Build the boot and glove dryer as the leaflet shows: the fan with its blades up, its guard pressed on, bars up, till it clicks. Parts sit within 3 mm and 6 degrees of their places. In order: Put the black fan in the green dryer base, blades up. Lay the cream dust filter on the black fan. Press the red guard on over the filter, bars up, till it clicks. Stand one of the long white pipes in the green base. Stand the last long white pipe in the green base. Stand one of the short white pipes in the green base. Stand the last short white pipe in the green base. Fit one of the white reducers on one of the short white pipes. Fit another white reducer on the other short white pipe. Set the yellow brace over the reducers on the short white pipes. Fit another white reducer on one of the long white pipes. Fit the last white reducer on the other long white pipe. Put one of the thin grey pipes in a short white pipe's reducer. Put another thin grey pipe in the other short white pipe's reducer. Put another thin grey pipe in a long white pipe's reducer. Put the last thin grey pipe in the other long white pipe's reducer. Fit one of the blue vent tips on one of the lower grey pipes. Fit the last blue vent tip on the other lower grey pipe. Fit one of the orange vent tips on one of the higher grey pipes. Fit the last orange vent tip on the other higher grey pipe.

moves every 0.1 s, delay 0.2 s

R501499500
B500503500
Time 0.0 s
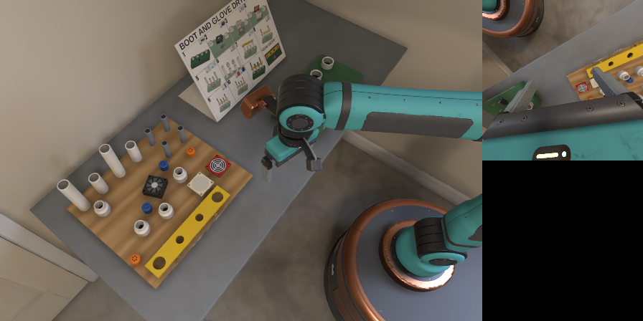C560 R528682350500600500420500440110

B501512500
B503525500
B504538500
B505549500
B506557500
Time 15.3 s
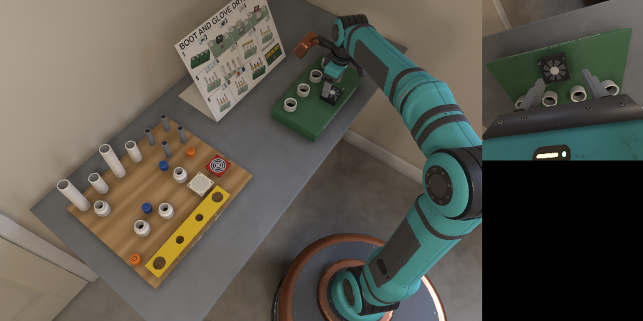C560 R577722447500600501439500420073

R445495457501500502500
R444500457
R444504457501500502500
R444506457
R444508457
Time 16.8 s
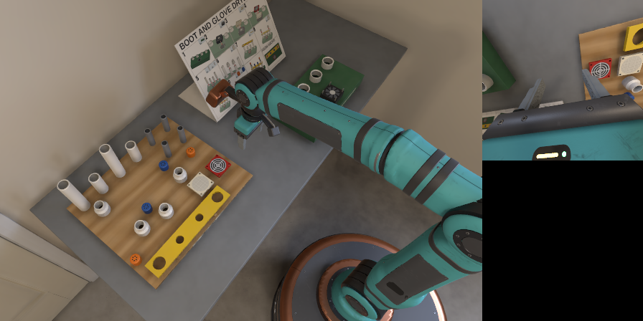C560 R506722394496600504439501421073

R446513459
R448514461
R453515465500500502500
R460516470
R470517477
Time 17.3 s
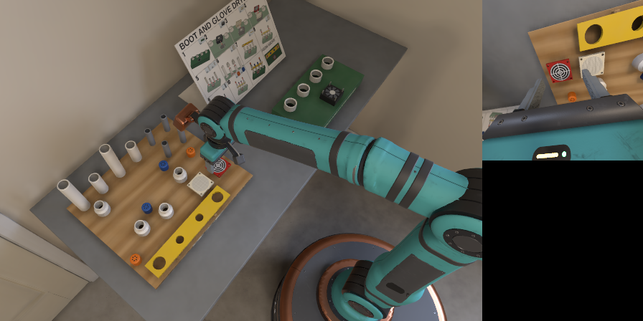C560 R483727377495600505439501421073

R479517484
R489514491
R496510496
hold
hold
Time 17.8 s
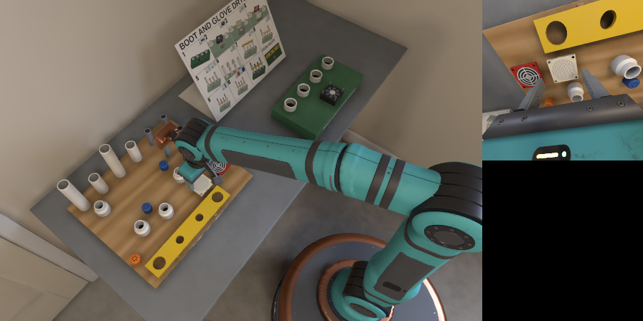C560 R470734368494600505439501421073

hold
hold
R501502500
R501507500
R502513500
R502518500
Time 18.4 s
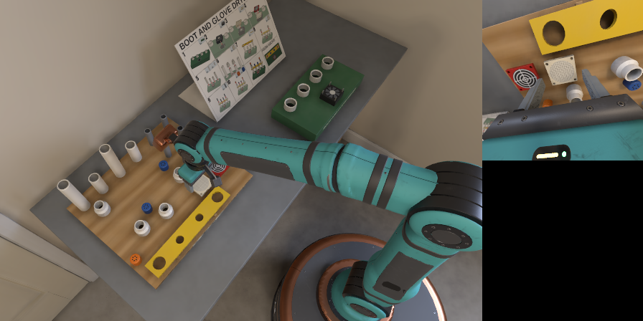C560 R470736367493600505439500421073

R502517500
R501513500
R501506500
hold
hold
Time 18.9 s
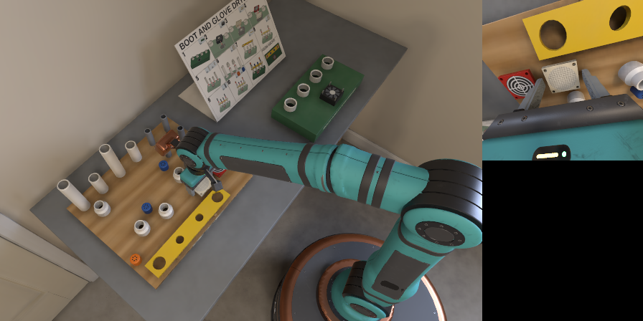C560 R470743368493600505439500421073

hold
R501499500500500501482
hold
hold
hold
hold
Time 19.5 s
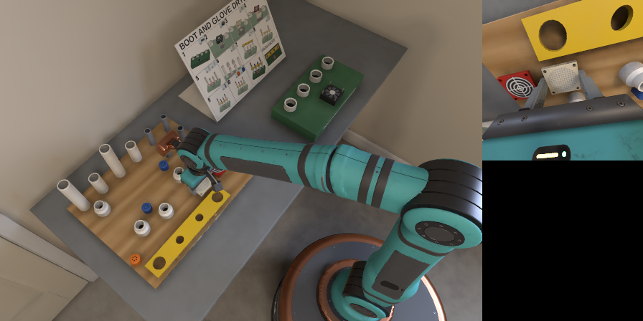C560 R470743368493600505439500421059

R501498499500500500495
hold
R501494500
R502489501
R507478505
R515468510
R528463520
R541464529
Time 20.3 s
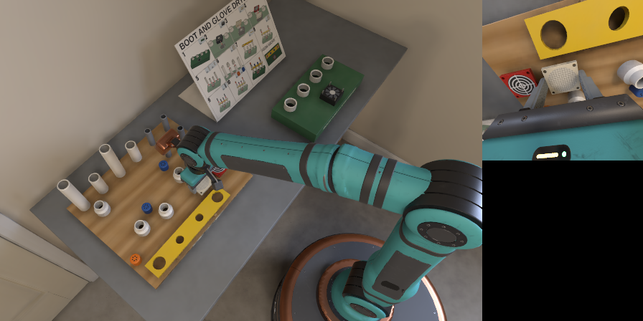C560 R470741368493600505439500421059

R550471537
R555476540
R557481541
R558484542
R558487542
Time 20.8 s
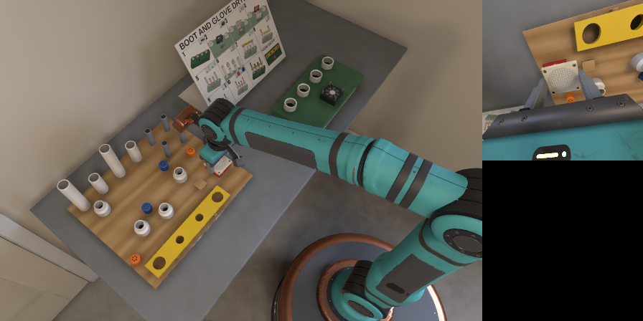C560 R486727380492600505439499421059

R558489543
R558491543
R558491543
R558491542
R558491542
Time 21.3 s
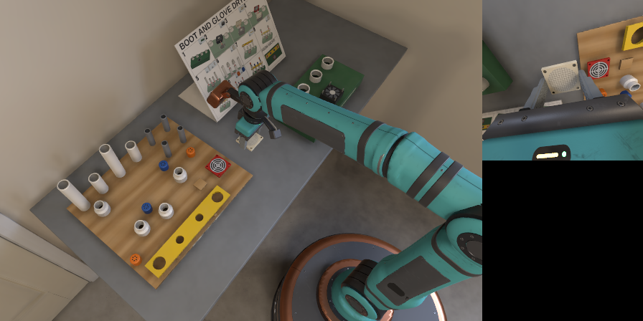C560 R510722398492600505439499421059

R558491542
R559491543
R559492543
R559492543
R558493543501500499500
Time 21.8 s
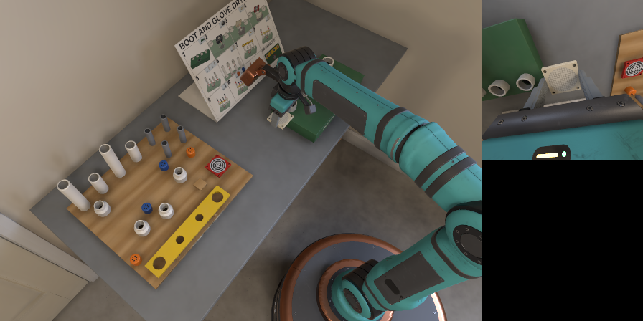C560 R535719415492600505439499421059

R558493543
R557494543
R557495542
R554498539
R549501535
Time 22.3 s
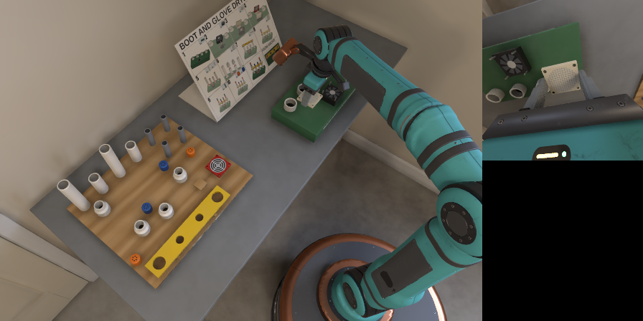C560 R559716434492600505439499421059

R540505529
R530508523
R519510514
R509510506
R503507501
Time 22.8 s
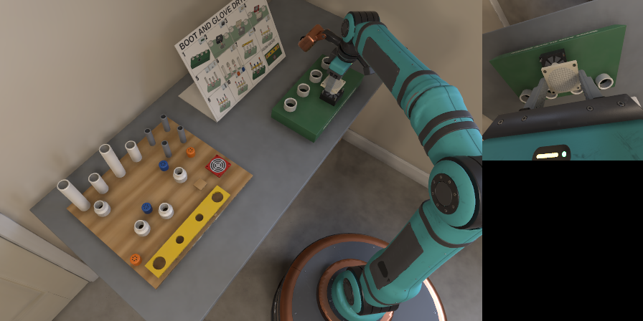C560 R579717448492600505439499421059

R500503499
hold
hold
hold
R499500499
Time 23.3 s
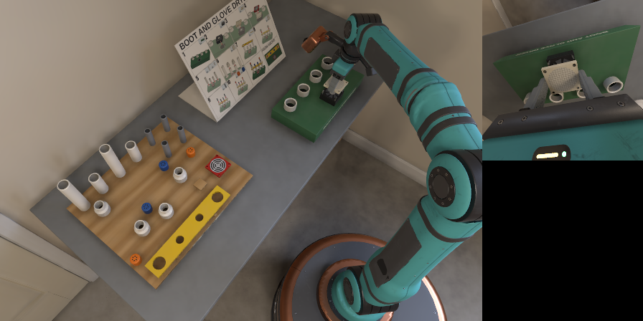C560 R581720450493600505439500421059

R499503499
R498508498
R499513498
R499516498
R500517499
R500516499
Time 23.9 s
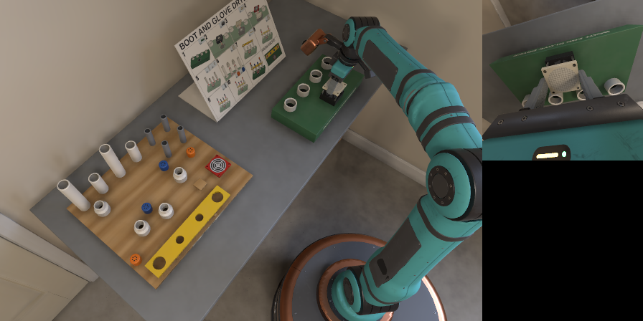C560 R581723450493600506439500421059

R500513499
R500509499
R500505499
hold
hold
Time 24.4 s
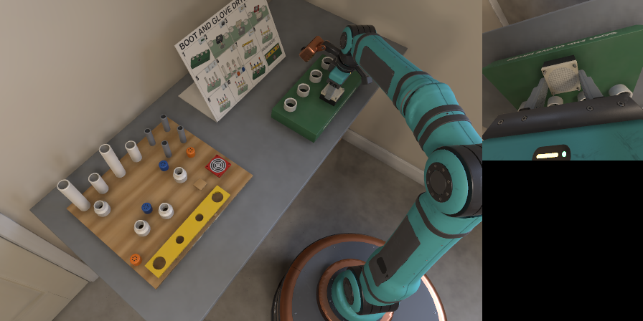C560 R581729450493600505439500421059

R500501499500499500519
hold
hold
R500498498501500501500
R500496498
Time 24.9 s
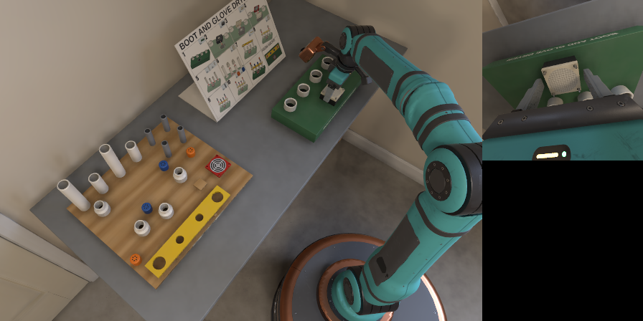C560 R581730450493600505439500421078

R500491499
R498483498500499500500
R493473495500497499500
R484467488500493499500
R471468479500487499500
